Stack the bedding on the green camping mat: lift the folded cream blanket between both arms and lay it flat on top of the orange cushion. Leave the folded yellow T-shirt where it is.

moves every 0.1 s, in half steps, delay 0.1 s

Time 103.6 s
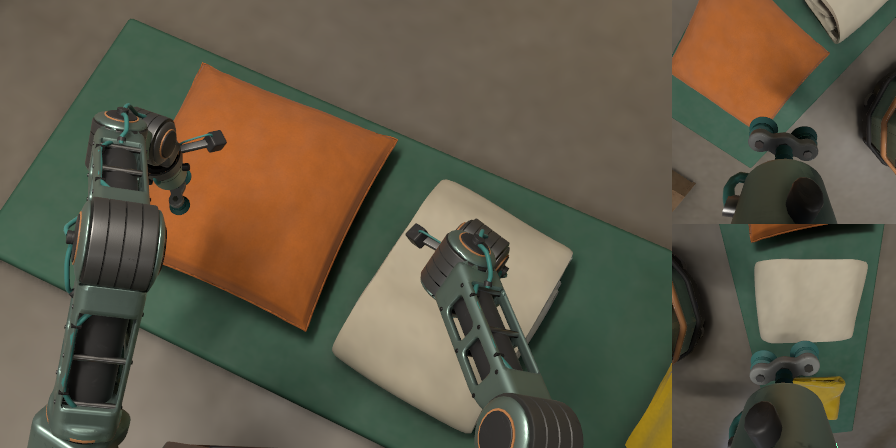C566 R542877385497600505532496595040e550794312 L437877427513599502499502400040e436777364

hold
R512508497506500503500 L518510502504504498500
R533524493516500506500 L544524504511512493500
R553538491523500506500 L566536505515518489500
R559544490527500509500 L578544506519520488500
R563548488529500509500 L582550506519520488500
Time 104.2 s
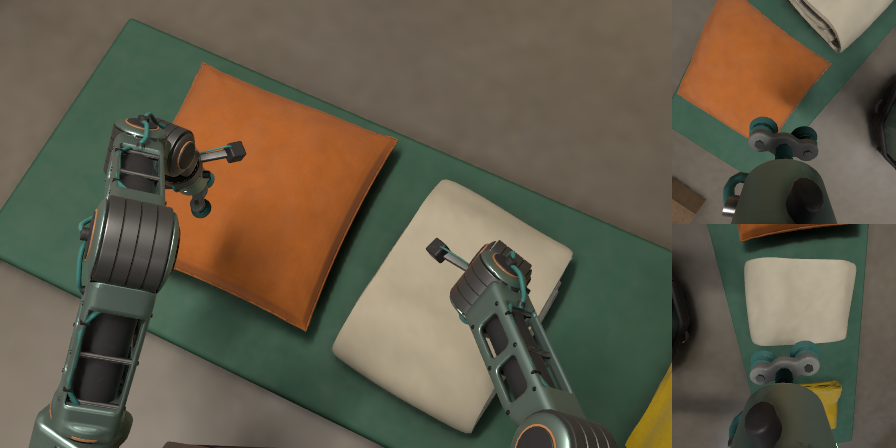C566 R551884383493598520532484593040e564798305 L450884428520597510489513401040e441780366

R563554488529500509500 L584552506519520488500
R563554488529500509500 L582554508519520488500
R563556488529500509500 L582556508521522488500e542542518
R561556488529500509500 L580558506521522486500e544546518
R561558488527500509500 L580560506519520486500
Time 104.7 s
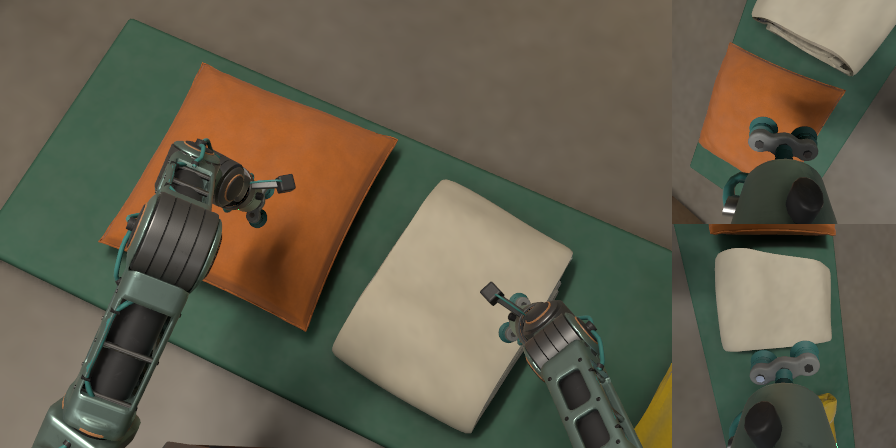C566 R568899380485588545534462586040e585811291 L472899430533592522473532409040e452791370

R561560490527500509500 L578560508519520488500
R559560492527500509500 L578562508519520488500
R559562490527500509500 L576562507519520488500
R557562490527500509500 L574562507519518488500
R553560489525500507500 L568560505517518490500
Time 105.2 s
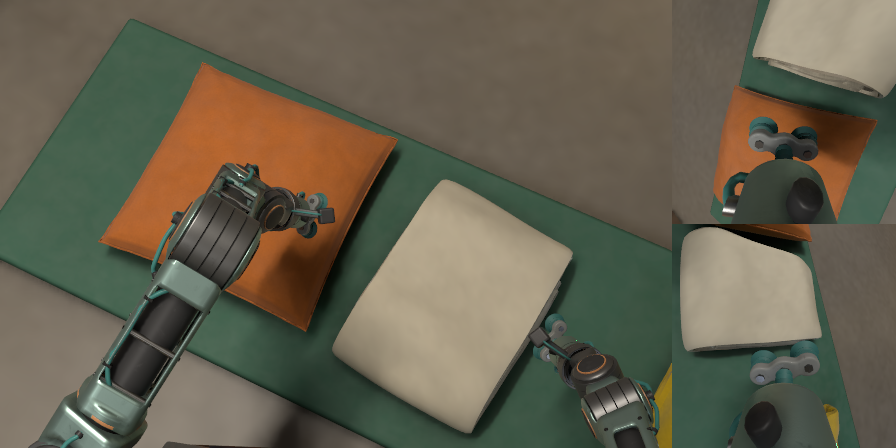C566 R584916378478573565538446575040e597830280 L493915431547583529462549422040e461806376

R547554491523502506500 L560556504515516489500
R541546492520502506500 L552548505513514491500
R533540493516500504500 L544540504511510493500e521552508
R522526496512500501500 L530526503509506495500
R510512499506500501500 L512512501
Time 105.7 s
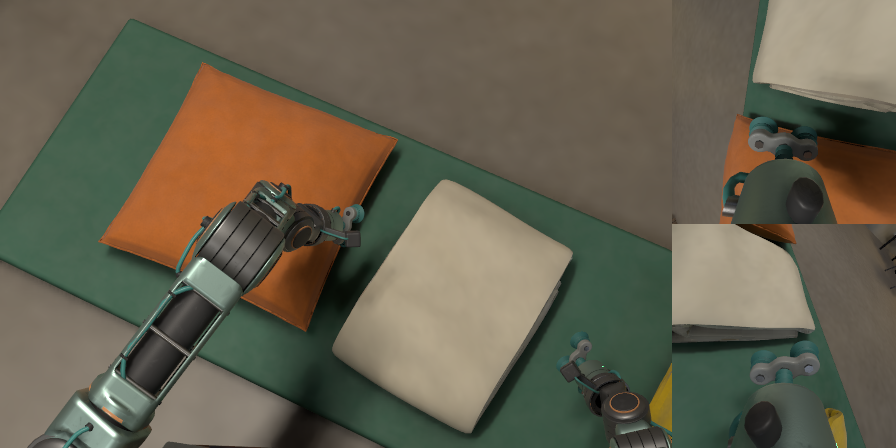C566 R594927376476562575541436565040e600843276 L505927432556577531457559431040e466818379

hold
hold
R498506502 L502504500
R489530513 L512532503500498504500
R481558526 L522566504501496510500
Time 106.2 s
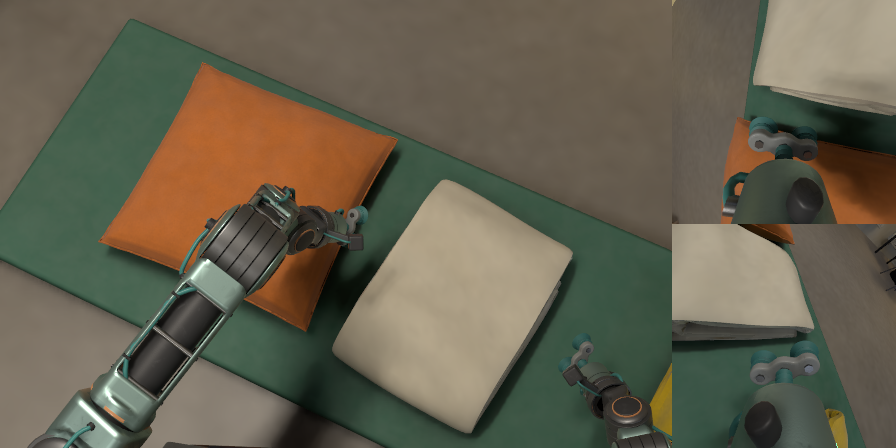C566 R594929376476560576541435564040e601846276 L506928432556576532457560432040e467820379

R479582532 L526586503501494512500
R479592530 L526584501501492512500e513568507
R484592524 L522578498501494508500e507564507
R486584519 L518564498501494506500e508558503
R484568517 L519552494e511548495
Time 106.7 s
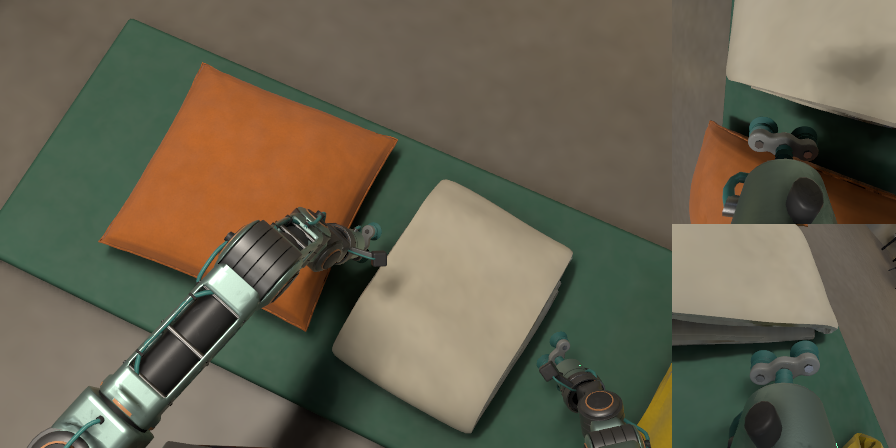C566 R589953384475560576541436565040e593866289 L513951433547581535455556430040e471840381

R482550516 L519542492
R483526514 L515532489502502496500
R483510512 L517526486501506492500
R485500511 L522520482497508490500
R483498510 L524514478495510485500
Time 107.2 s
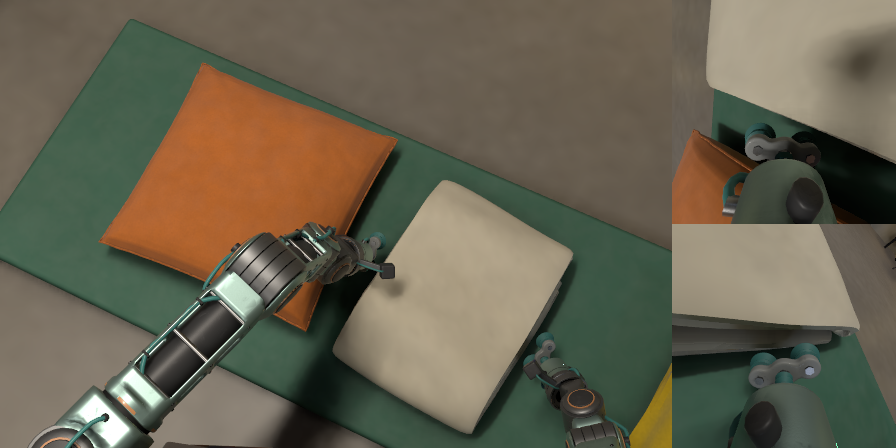C566 R585960387476560576541436564040e589872293 L517958432550579535456558432040e471848381

R481498512 L529512475494512481500
R476494516 L528510477494514481500
R474486518 L526502476496514481500
R474478518 L526490478496514480500
R472464519 L526472482496516480500
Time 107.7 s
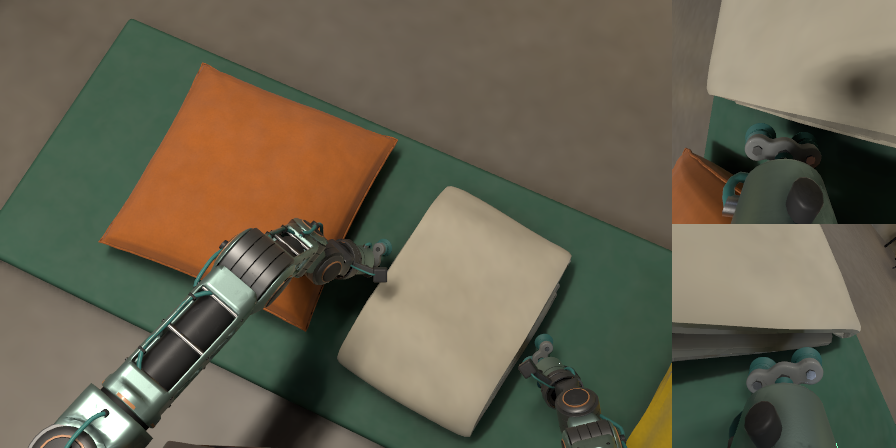C566 R583960388476561576541435564040e589872293 L520960429564572526458561433040e467852384

R470450521 L524454484496518481500
R468432521500500502500 L519432486496518483500
R466416519 L515418487493516485500
R462406520 L511410489495514487500e496440500
R458404520 L505406490497510492500
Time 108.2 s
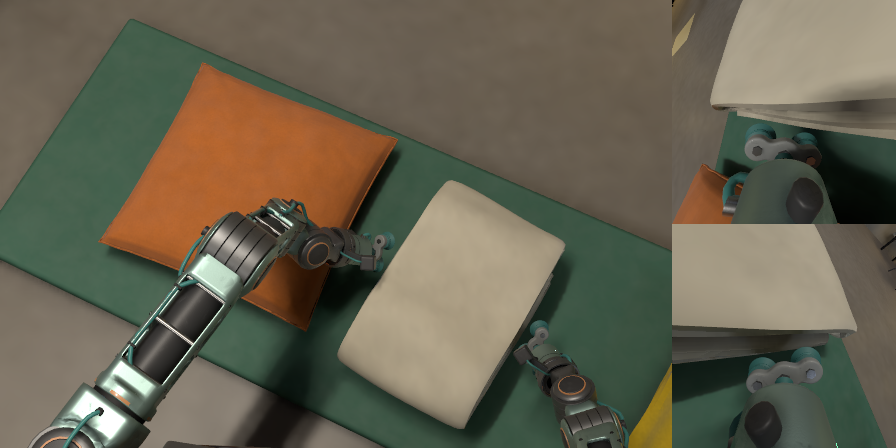C566 R579946390476560576542436564040e592861293 L521945428576564514459564435040e462847389

R454406518 L501408490497508494500
R452412517 L499412490
R452426519 L499428490500506496500
R456440520 L503442490500504498500
R460456518 L507458491
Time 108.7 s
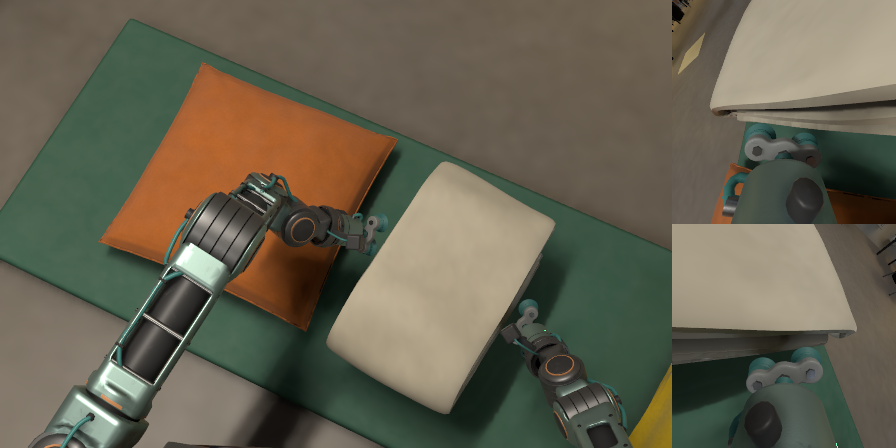C566 R570925393476561576542436564040e594844291 L517925427579561509459564435040e458829388

R464468517 L511468489
R473480513
hold
R485490509
hold
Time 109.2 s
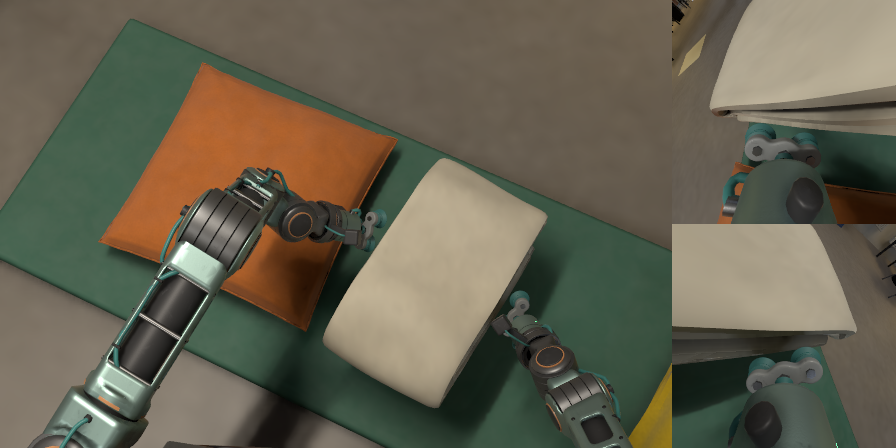C566 R567921394476561576542436564040e593842292 L516922427579561509458564435040e458826388

R483492510 L507490495
R461488526502500500500 L485488511
R437484544502498502500e476506540 L459484530502500500500e479494512
R416480558504496504500 L439482544502500502500e468496519
R407480563504496504500 L431482549502500502500e458496522
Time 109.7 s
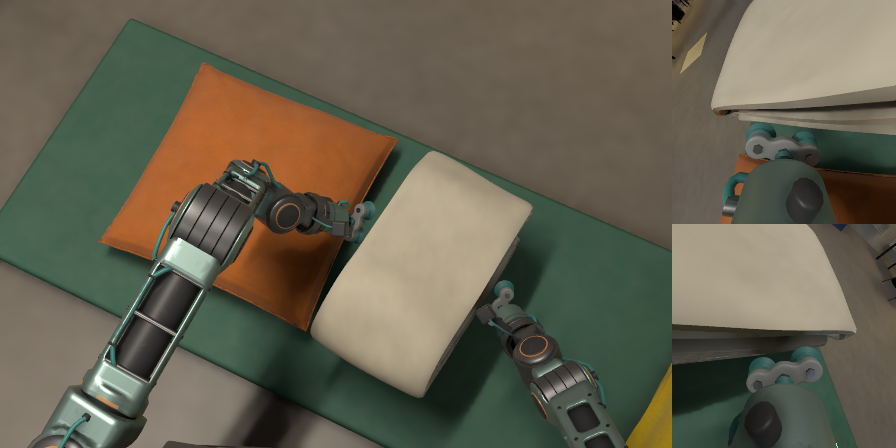C566 R559921399475560576542436564040e591843296 L509920432579561510458564435040e455826389

R403482565504496502500 L424484553e449500525
R403482567504496502500 L424484555502498502500e449502525
R403482565504496504500 L424484555e450504521
R401484565504494504500 L424484555502500502500
R401486565504494504500 L422488555504500502500
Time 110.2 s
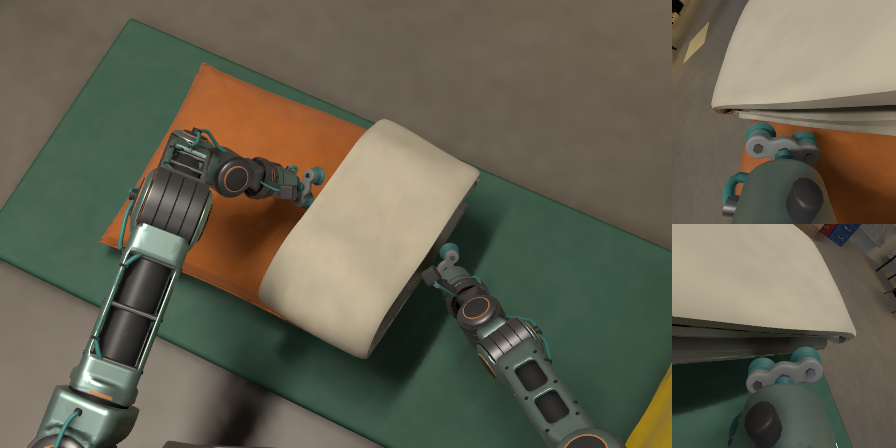C566 R536918415470557577543436564040e579845311 L487918447577563512458564436040e442827397

R401486565504496502500 L424488555
R403488565504496502500 L424490555502498502500
R401490565504496504500 L424492555502498502500
R401494565504496504500 L424496557
R401498565504496504500 L424502555504500500500
